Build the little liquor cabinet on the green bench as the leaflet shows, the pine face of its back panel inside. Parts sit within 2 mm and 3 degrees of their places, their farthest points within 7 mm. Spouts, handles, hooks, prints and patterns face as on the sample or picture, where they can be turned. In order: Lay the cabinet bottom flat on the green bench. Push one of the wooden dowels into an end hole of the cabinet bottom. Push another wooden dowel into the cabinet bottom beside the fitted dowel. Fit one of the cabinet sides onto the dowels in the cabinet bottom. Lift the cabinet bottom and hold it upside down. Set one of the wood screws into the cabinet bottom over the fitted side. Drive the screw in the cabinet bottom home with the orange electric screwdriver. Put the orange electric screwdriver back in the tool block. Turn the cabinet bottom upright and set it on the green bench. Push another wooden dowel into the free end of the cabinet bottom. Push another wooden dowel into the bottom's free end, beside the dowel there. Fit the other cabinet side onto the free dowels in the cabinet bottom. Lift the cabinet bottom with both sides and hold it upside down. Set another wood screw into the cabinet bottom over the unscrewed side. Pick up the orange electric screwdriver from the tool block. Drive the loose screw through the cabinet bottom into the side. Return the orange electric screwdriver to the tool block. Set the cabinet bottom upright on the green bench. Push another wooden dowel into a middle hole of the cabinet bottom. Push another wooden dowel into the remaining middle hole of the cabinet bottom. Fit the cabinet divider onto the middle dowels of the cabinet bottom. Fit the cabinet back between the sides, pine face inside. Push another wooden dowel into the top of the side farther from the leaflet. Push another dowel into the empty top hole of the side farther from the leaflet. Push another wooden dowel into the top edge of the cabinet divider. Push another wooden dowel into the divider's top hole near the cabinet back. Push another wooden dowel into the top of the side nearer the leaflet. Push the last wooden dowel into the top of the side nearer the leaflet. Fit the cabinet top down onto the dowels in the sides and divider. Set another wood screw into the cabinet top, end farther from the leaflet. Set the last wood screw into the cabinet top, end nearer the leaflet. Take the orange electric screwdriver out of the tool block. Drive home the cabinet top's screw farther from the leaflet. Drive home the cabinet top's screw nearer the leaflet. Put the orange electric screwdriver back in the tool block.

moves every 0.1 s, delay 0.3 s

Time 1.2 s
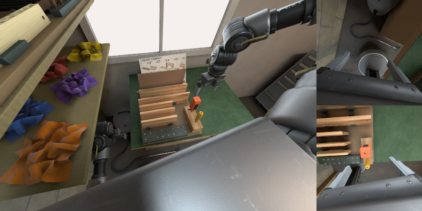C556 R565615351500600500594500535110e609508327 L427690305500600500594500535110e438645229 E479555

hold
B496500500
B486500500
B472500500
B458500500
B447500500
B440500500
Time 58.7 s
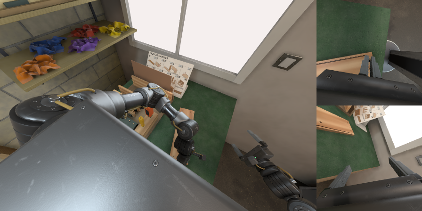C556 R613648296494535593531412535110e632601174 L543680272525595481437501422006e492605337 E534555

L494508503
L497507502
L499506500e499500500
L500506500
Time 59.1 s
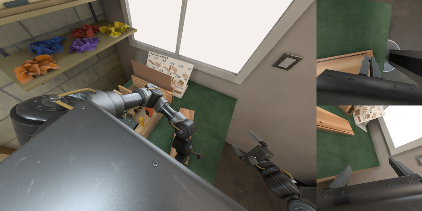C556 R613648296494535593531412535110e632601174 L541682273524595481437501422006e490606337 E534555

L500505500
L500505499
hold
hold
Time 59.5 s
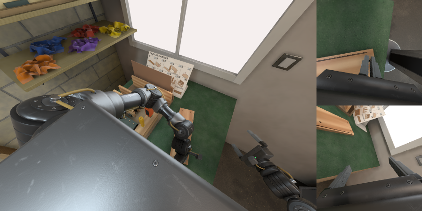C556 R613648296494535593531412535110e632601174 L540685273525595481437501422006e489607338 E534555

hold
L500502499
L500501499500500501510
L500501499499500500507
hold
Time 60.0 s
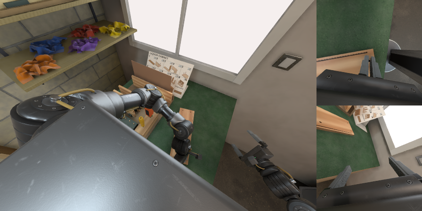C556 R613648296494535593531412535110e632601174 L541685273525595481437501422006e488607337 E534555

L500500500500500500500
L500498500
L500496500
L500493500
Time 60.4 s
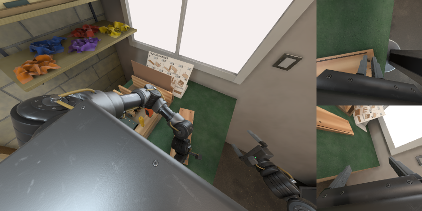C556 R613648296494535593531412535110e632601174 L540686273525595480437500423013e488608337 E534555

L500492501
L500493501
L500496500
hold
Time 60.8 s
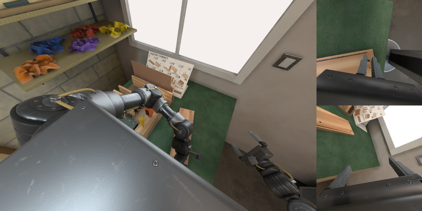C556 R613648296494535593531412535110e632601174 L540684273524595480437500423013e489607338 E534555

hold
L500500500500500500487
hold
hold
hold
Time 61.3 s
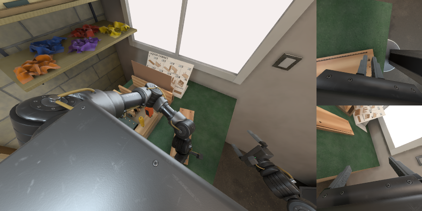C556 R613648296494535593531412535110e632601174 L541682273524595480437500422013e489606338 E534555

L499501500
L499505501
L498510502
L499514502
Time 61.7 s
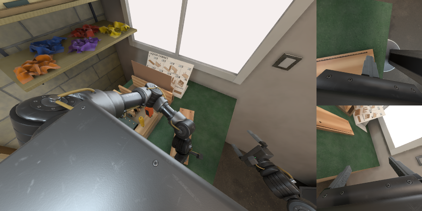C556 R613648296494535593531412535110e632601174 L541682273524595480437500422000e489606338 E534555

L499516502
L499505502
L498494504501500502536
L501483512
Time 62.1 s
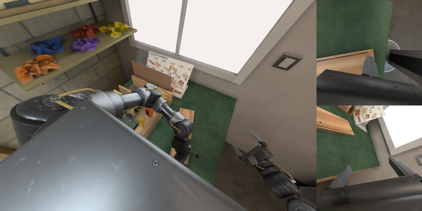C556 R614648296494535593531412535110e633601174 L541684274525595480437500422000e488607338 E534555

L504474522501500502500
L505473536502499503500
L506475546502499504500e501465522
L506477553503499504500
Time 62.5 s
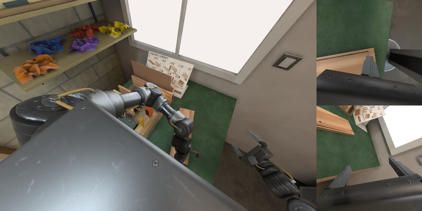C556 R613648296494535593531412535110e632601173 L540681275524595481437500423006e488605339 E534555

L504478555503499505500
L501479553503499505500
L498480554503499504500
L494481555503499504500e488465518
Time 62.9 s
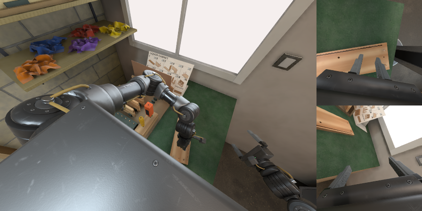C556 R613648296494535593531412535110e633601174 L543670293520597484438500422036e489591348 E534555

L491481554503499504500e488462517
L488482554503499504500e486465515
L485484554503499505500
L481485553503499505500
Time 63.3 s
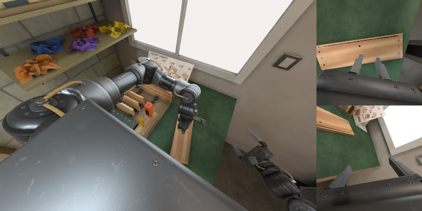C556 R613648296494535593531412535110e632601174 L542662315513598488439499421036e484579356 E534555

L478486552503499504500
L474488551503499504500e481475509
L471489549503499504500e481474508
L467490548503499504500e479478508
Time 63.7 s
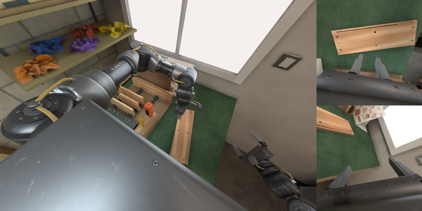C556 R613648296494535593531412535110e632601174 L536655337507599492440498420036e477567361 E534555

L463492545503499505500
L460493543503499505500
L458493540504499504500e474482505
L453496536504499504500e472481503
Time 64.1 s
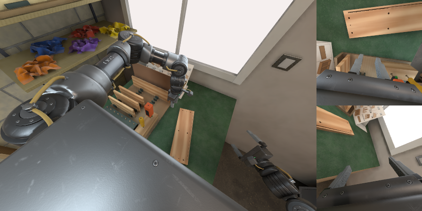C556 R613648296494535593531412535110e632602174 L525651358502600496441498419036e468558365 E534555

L451497531503499504500
L448499526503499505500
L446500523503499505500
L445501517503499504500
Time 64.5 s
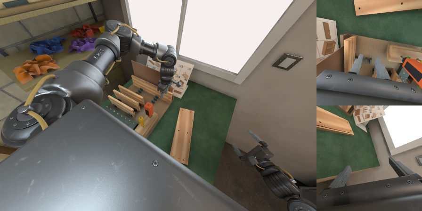C556 R613648296494535593531412535110e632601173 L507648374496600501442498418036e457551367 E534555

L443503512503499504500
L443504506504499504500
L441505502504499504500e459499492
L442506496503499504500e457502490
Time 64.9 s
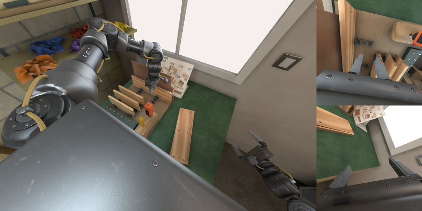C556 R613648296494535593531412535110e632601174 L485648384490599504444498417036e441550367 E534555

L443506491503499505500
L447506486503499504500
L453506485503499504500
L463505486502499503500
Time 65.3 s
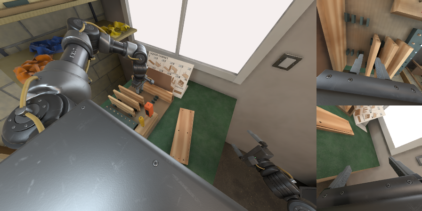C556 R613647296494535593531412535110e633601174 L461649385484598509445499416036e424549364 E534555

L476503490502499502500
L488502495
L496501498500500501500
L500500500
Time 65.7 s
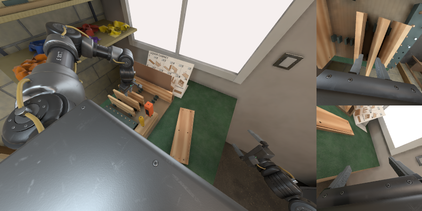C556 R614646296494535593531412535110e633601174 L442651380479597513446499416036e409550358 E534555

hold
hold
R490501495501498498500 L499509500
R479504491501496496500 L498518499
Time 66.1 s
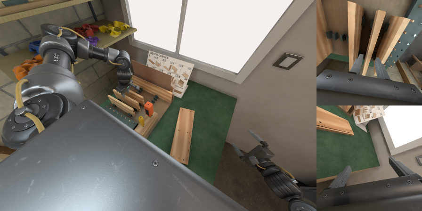C556 R613647296494535593531412535110e633601173 L439652378478597514446500416036e406551357 E534555

R467508485502494493500 L499526499
R458509482503493491500 L499529500
R452511479504492490500 L500531500e507519502
R450512477504492490500 L500531499e507522501
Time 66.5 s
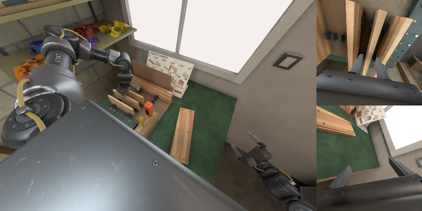C556 R610647294492535593528411536110e632601172 L439655378478597513446499416036e406553358 E534555

R451512477505493490500 L500527499
R452512476505494490500 L500521500500500500464
R452511475505494489500 L500512500
R451511474505494489500
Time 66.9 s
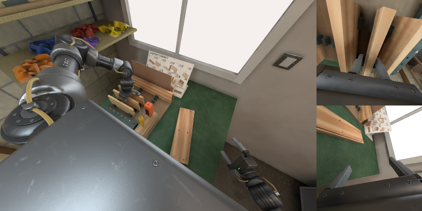C556 R591652286487532594511406533110e626607167 L438668378477597513447499415036e410560359 E534555

R453510474506495489500
R453510473506496488500
R453510472505497487500e470514485
R455511472505497487500
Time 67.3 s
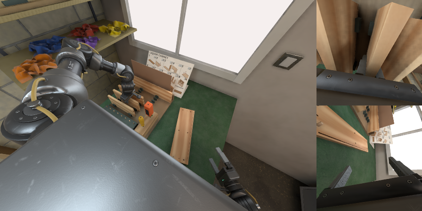C556 R571656276483528595495404527110e616614161 L438674378477596513447499415015e411564359 E534555

R456513472506497487500
R457516472506497487500
R460519474505498487500 L500495500
R466521477504499487500 L500490500
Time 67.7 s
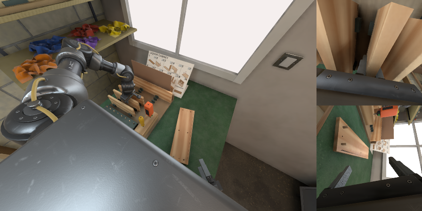C556 R552661265483523596476405519110e603621155 L438674378477597513447499415015e411564359 E534555

R475518484503499490500 L500487499
R484515489502500493500 L500487499
R493508495501500496500 L501487499
R498503498 L501487500
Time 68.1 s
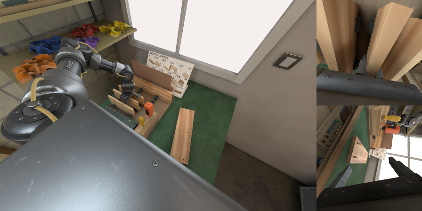C556 R536668254484519597458410511110e589625150 L438672378478597513447499415015e411563359 E534555

L500486500500500500500
L500482500
L500472500
L502463500
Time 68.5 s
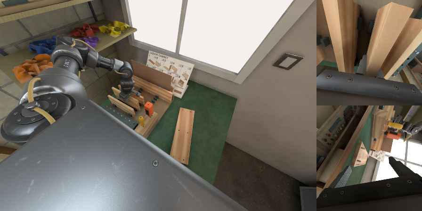C556 R531672251485518597452413509110e584627149 L439667378478597513447499415015e409560358 E534555

L510458499500501500500
Re500500499 L521458498501503501500e512475506
L535462498501505502500e532470514
Re502500501 L546467497502506502500e546468517
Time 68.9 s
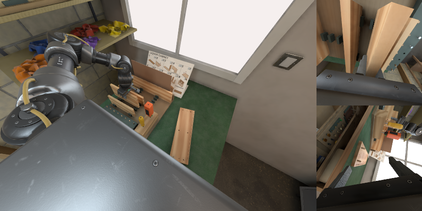C556 R532672251485518597452413509110e584627149 L439656378478597513447499415015e406556357 E534555

L553470496502507501500e552465515
L553473495501507499500e549468510
L554473495500506495500e537474505
L554476493499505491500e525484503
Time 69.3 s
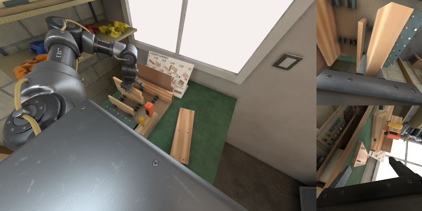C556 R532672251485518597452413509110e584627150 L452641377478596516442500419015e416545361 E534555

L556478493499504487500e517489501
L558481492498504485500e514490500
L559484490498503484500
L561485488498502484500
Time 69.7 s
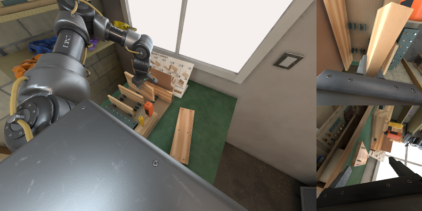C556 R531672251485518597452413509110e584627150 L473630375485597519435504424015e431534364 E534555

L560489485497501484500
L559493481497501483500
L557498476496500482500
L554501472496499482500
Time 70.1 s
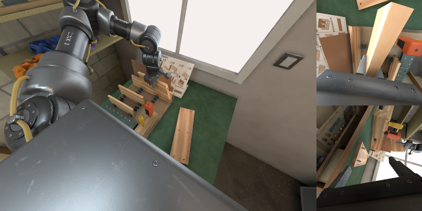C556 R532672251485518597452413509110e584627149 L498623371507598516434517427015e438531364 E534555

L550506465494498482500
L545509460494498482500
L538513453492497482500
L530515450491497483500e505534502
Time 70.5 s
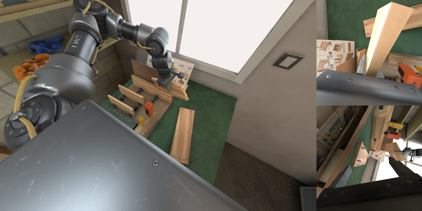C556 R532672251485519597452413509110e584627149 L521622362530595511440528425015e444536366 E534555

L521517447490497483500e499539501
L515518445490496483500
L508519444488496483500
L503517445487497484500
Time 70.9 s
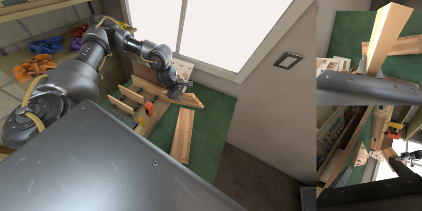C556 R531672251485519597452413509110e584627150 L537627344552586503450533420015e448548367 E534555

L498517446487497485500
L495517446486497485500
L493515448486498486500e468567470
L491515448485499486500e467564464
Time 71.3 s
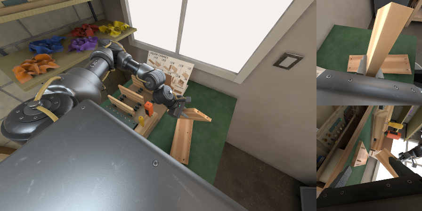C556 R531672251485518597452413509110e584627150 L542634322570571493461530413015e444570365 E534555

L489513450485499486500e468558460
L487513452485499486500e470551458
L487511455485499487500
L487509459486500488500
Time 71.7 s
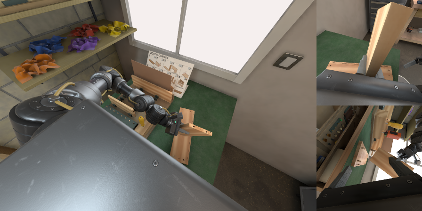C556 R532672251485519597452413509110e584627150 L541640300583553482468519407015e433596354 E534555

L490507468490500491500
L493504478493500494500
L497502489
hold
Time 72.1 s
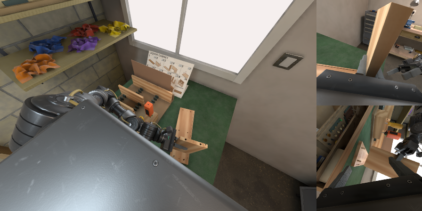C556 R532672251485518597452413509110e584627150 L536645282591533474471504404015e423614339 E534555

hold
L499503499500501500500
L498507498
L499508498
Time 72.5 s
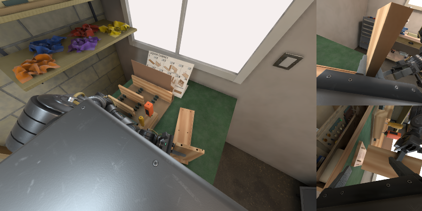C556 R532672251485518597452413509110e584627150 L534646276593526472471500404015e420618334 E534555

L500506499
L500505500
L500505500
L500504500
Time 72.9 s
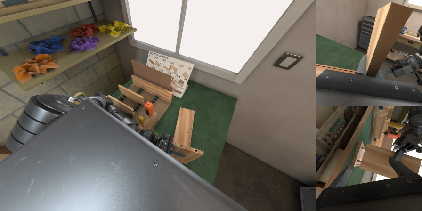C556 R532672251485518597452413509110e584627150 L534648275592526472471500404015e420619333 E534555

hold
hold
L501505499
L502509499
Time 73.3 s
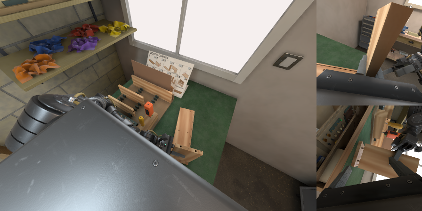C556 R532672251485518597452413509110e584627150 L534650276592526472471500404015e420619332 E534555

L503511499
L503512499
L504512499
L505513499e507504499
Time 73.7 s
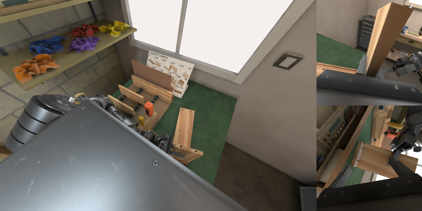C556 R532672251485518597452413509110e585627150 L534652276592526472471500404015e421619332 E534555

L507511498
L509510498
hold
hold
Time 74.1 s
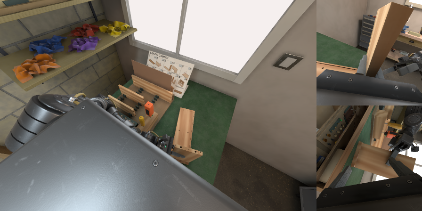C556 R532672251485518597452413509110e585627150 L535653276592526472471500404015e422620332 E534555

L502510500
L499510501
L496510501
L494510502
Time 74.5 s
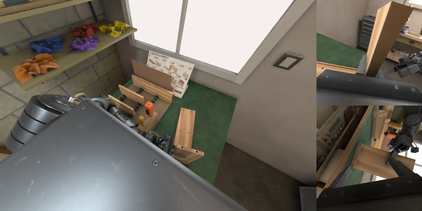C556 R532672251485518597452413509110e585627150 L536653276593526472471500404015e423621332 E534555

hold
hold
L498511501
L502511500
